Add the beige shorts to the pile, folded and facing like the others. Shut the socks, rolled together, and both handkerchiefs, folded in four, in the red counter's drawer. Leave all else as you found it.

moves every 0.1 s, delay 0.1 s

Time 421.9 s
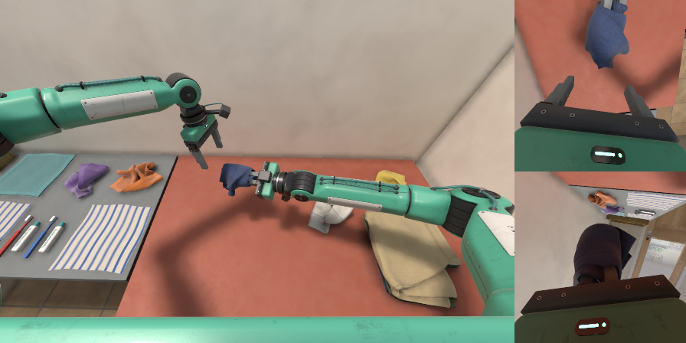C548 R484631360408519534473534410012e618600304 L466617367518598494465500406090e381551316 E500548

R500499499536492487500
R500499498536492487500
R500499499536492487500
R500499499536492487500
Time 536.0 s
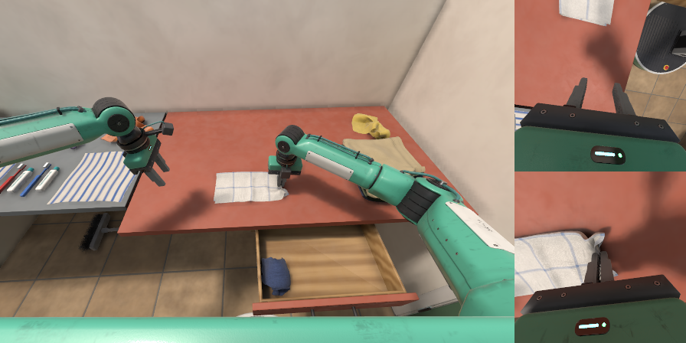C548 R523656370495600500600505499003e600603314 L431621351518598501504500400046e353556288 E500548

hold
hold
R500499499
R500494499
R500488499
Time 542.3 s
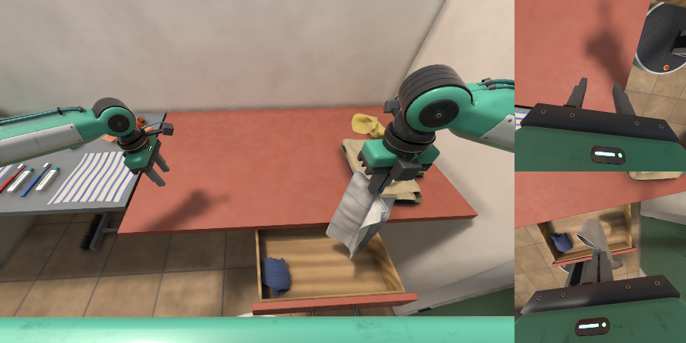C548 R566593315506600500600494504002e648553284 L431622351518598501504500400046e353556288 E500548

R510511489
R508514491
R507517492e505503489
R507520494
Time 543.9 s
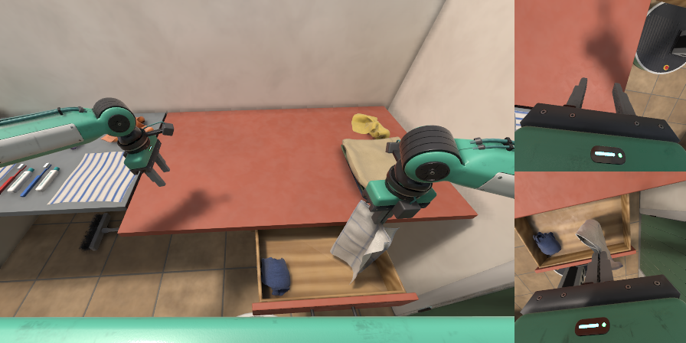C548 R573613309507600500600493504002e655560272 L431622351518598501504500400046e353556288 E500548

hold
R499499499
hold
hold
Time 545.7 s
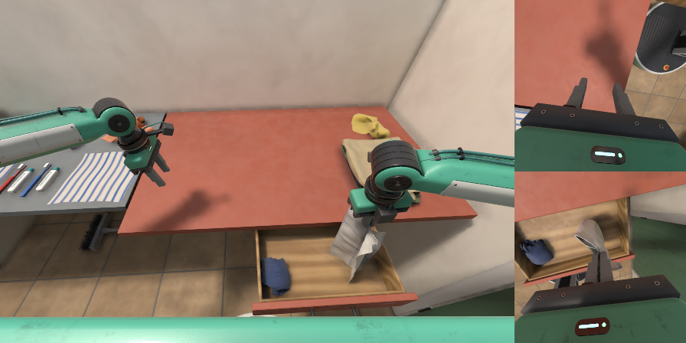C548 R570622311518598500598482504002e649564283 L431622351518598501504500400046e353556288 E500548

R483510497500500497500e484505524
R484510498500500498500
R484510498500500498500
R484511498
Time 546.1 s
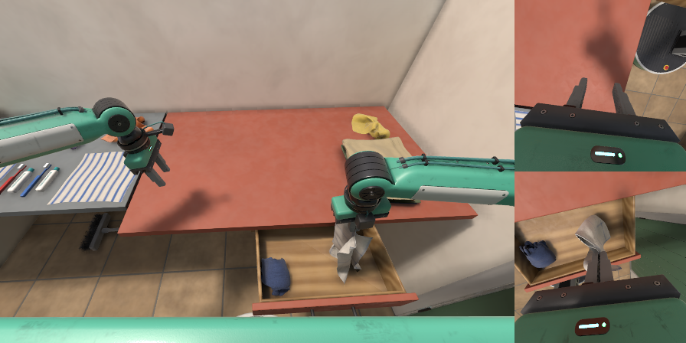C548 R563627311523597501597477503002e642567293 L431622351518598501504500400046e353556288 E500548

R484511498500500498500
R484510498
R484510498501499498500
R484510498
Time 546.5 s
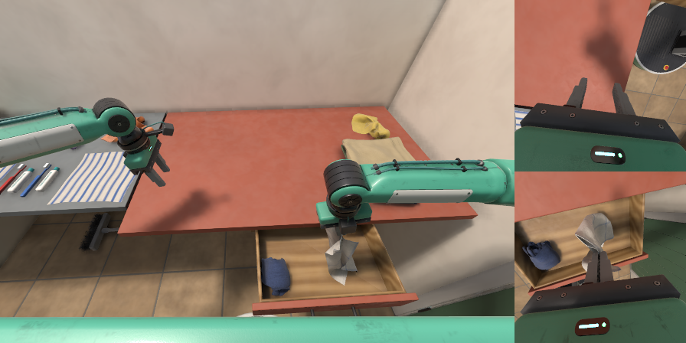C548 R556632311526597500597474503002e634571301 L431622351518598501504500400046e353556288 E500548

R484510498500500499500
R484510498
R484511499
R484511499e482507512
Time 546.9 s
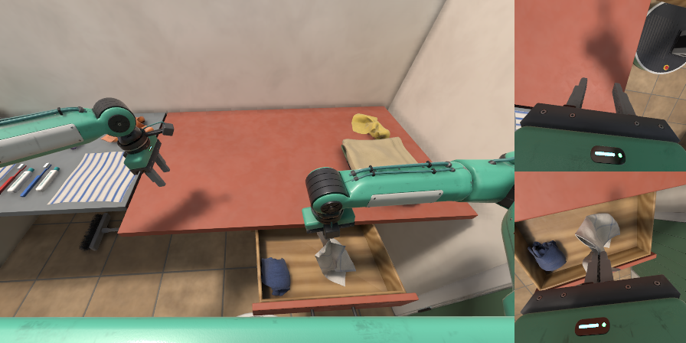C548 R549637310527596501596473504002e626576308 L431622351518598501504500400046e353556288 E500548

R484510498
R484509498
R483510498
R484510498
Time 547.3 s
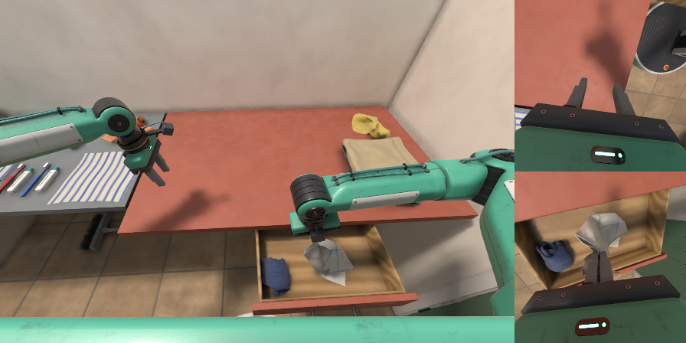C548 R543641310527596501596473504002e619579312 L431622351518598501504500400046e353556288 E500548

R486509498
R489507499
R492505499
R494503498
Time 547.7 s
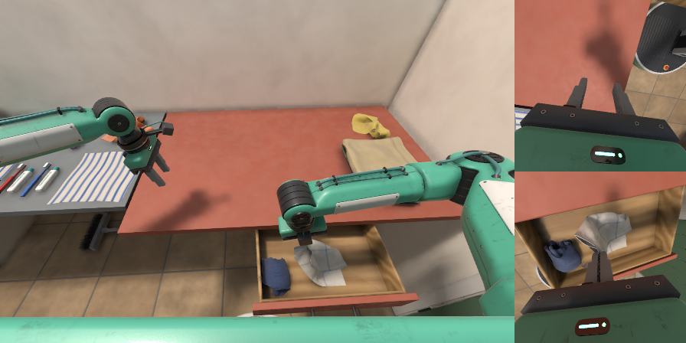C548 R535646310527596501596473504002e613583316 L431622351518598501504500400046e353556288 E500548

hold
R500500499
hold
hold
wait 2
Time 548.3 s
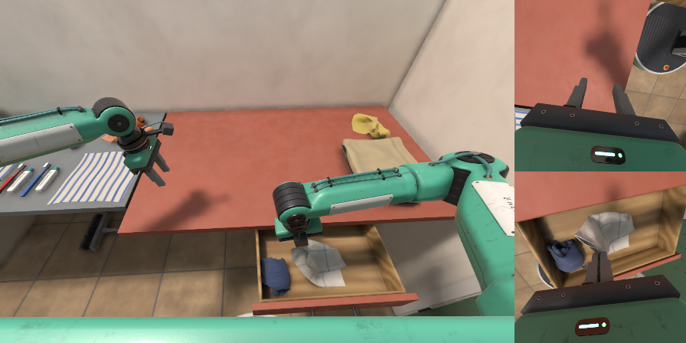C548 R534647310527596501596473504002e611584316 L431622351518598501504500400046e353556288 E500548

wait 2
R504496499
R506493499500500501500
R509489500500500502500
R511485500500500503500
R513480500500500505500
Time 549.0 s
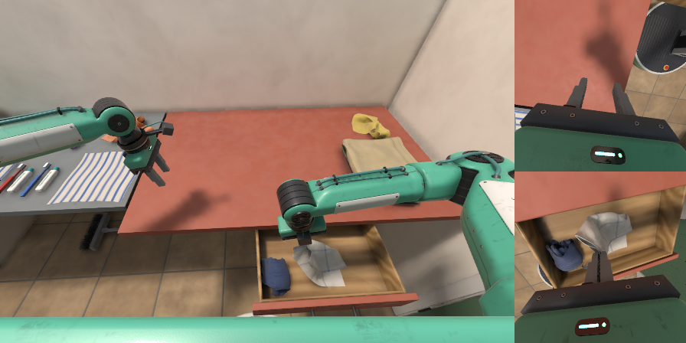C548 R536644310526597501597474504002e614582315 L431622351518598501504500400046e353556288 E500548

R514477500500500505500
R513475500500500505500
R511475500500500505500e522482488
R509475500499500505500
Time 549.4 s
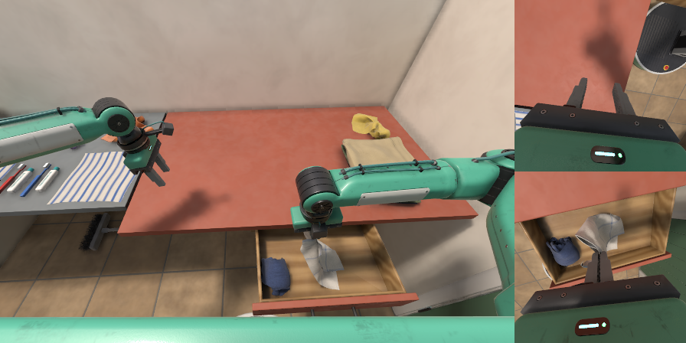C548 R541635310519598501598481504002e624577310 L431622351518598501504500400046e353556288 E500548

R506475499499500505500
R503474499500500506500
R500473500500500506500
R499471501499499505500
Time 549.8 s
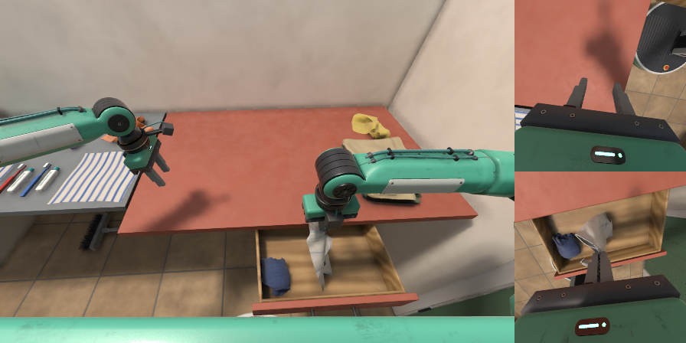C548 R544624310510599501599490504002e631570305 L431622351518598501504500400046e353556288 E500548

R498469501499499505500
R498468501500499505500
R498467501500499506500
R498468502500499506500
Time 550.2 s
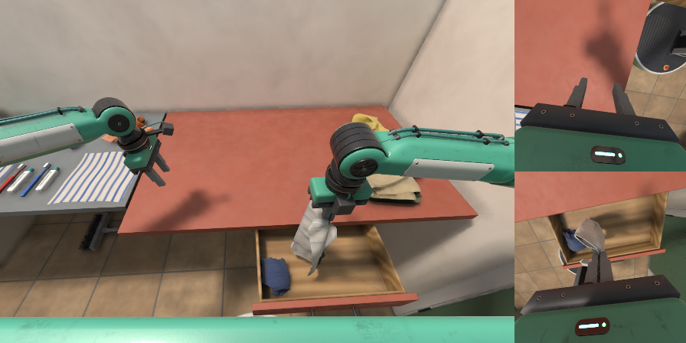C548 R543611311503600500600497505002e634564303 L431622351518598501504500400046e353556288 E500548

R498471502499499505500
R498474502499500505500
R497478503500500506500e504490496
R496482504500499506500
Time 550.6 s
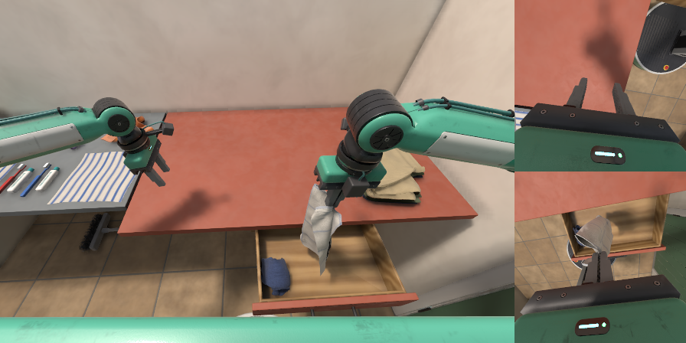C548 R542599312495600499600505506002e636560301 L431622351518598501504500400046e353556288 E500548

R495485505499498507500
R492487507499498507500
R487489510499498507500
R482490512499498508500
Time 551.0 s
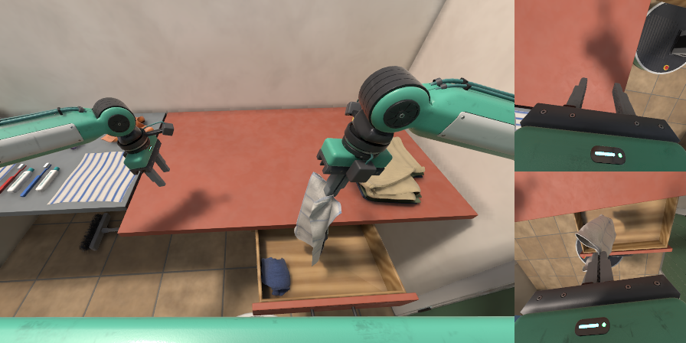C548 R539592315485599498598515508002e637558299 L431622351518598501504500400046e353556288 E500548

R479490515500498508500
R477490517500498508500
R475491518499498508500
R474492519499498508500
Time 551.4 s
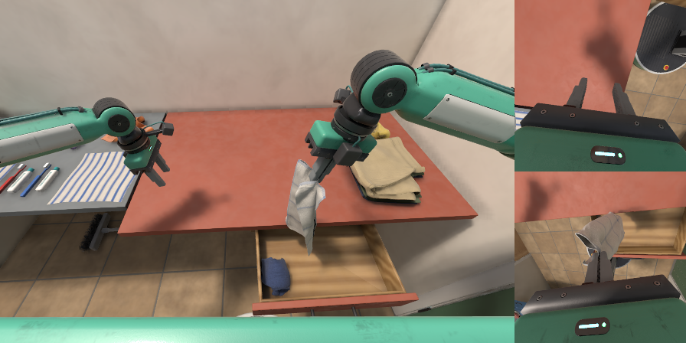C548 R531588322474597496596526511002e633559304 L431622351518598501504500400046e353556288 E500548

R474493520499498507500
R474494520500498508500
R474496519500498508500
R476497518499498508500
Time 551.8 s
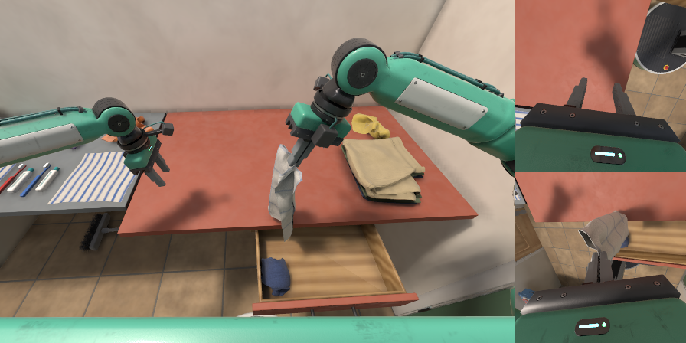C548 R519585331464593494592537514002e625561310 L431622351518598501504500400046e353556288 E500548

R479498517499498507500e486504510
R480498517500498507500e486505509
R480498517500499506500e484507510
R481499517499499506500e485508509
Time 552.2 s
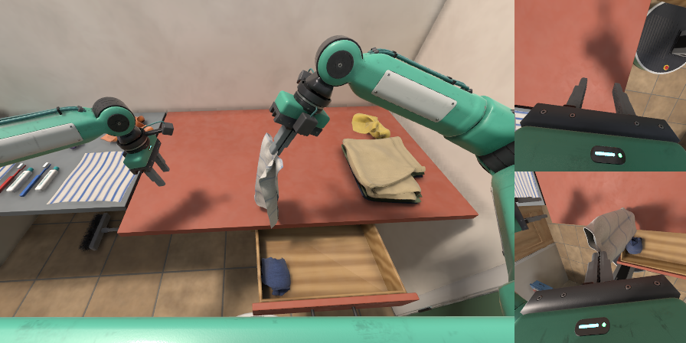C548 R509584339454588491587547516002e619563315 L431622351518598501504500400046e353556288 E500548

R482500517499499506500
R481500518499499506500
R481501518499499506500
R481501517499499506500
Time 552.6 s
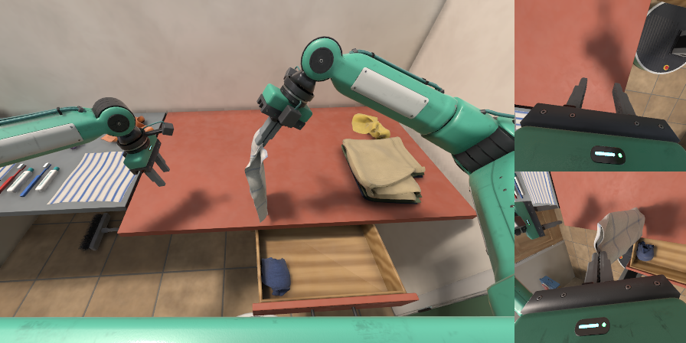C548 R501584347447584488582554517002e612566319 L431622351518598501504500400046e353556288 E500548

R482501517499499506500
R482501518499499506500
R482502518499499506500
R482503519499499506500
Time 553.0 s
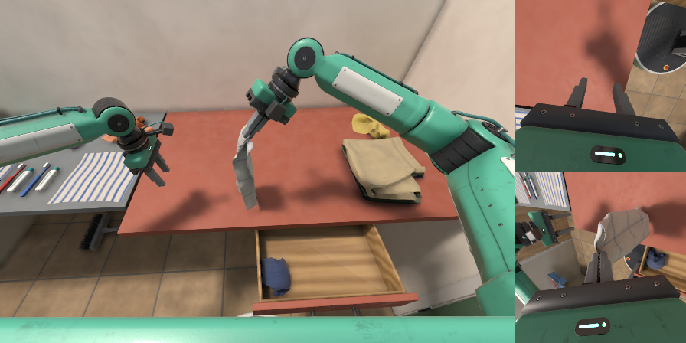C548 R493585355440579485577561517002e605570323 L431622350518598501504500400046e353556288 E500548

R483504518499500506500
R485504516500500505500
R487504513500499504500
R491502509500499504500
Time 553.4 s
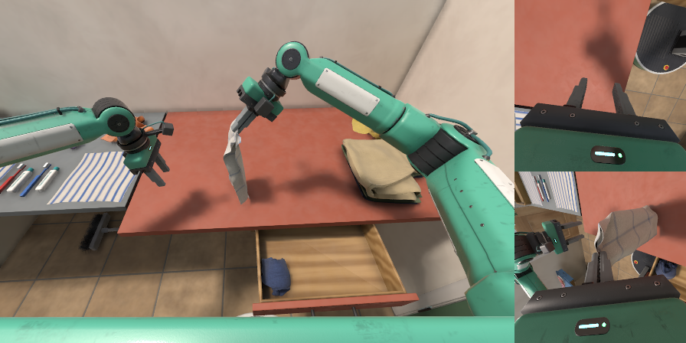C548 R485587364434574484572568517002e597574325 L431622350518598501504500400046e353556287 E500548

R494501506
R498500503500500501500
hold
hold
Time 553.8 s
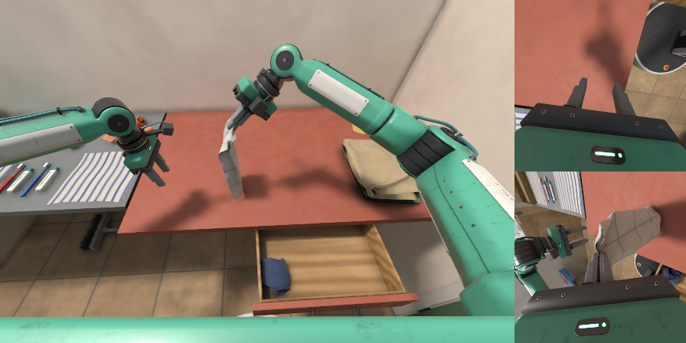C548 R482588367432571483569570517002e593576326 L431622350518598501504500400046e353556287 E500548

hold
hold
hold
R502499498
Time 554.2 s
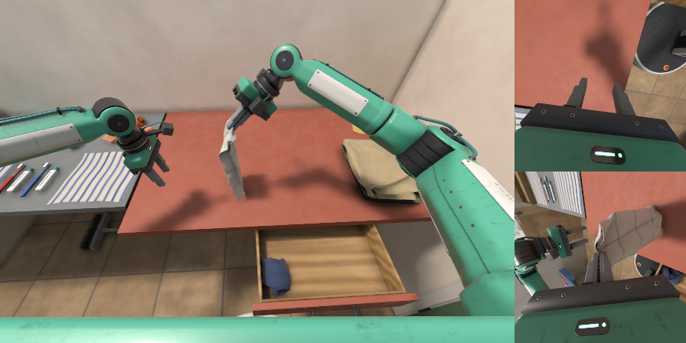C548 R482588367432571483569570517002e593576326 L431622350518598501504500400046e353556288 E500548

hold
hold
hold
hold
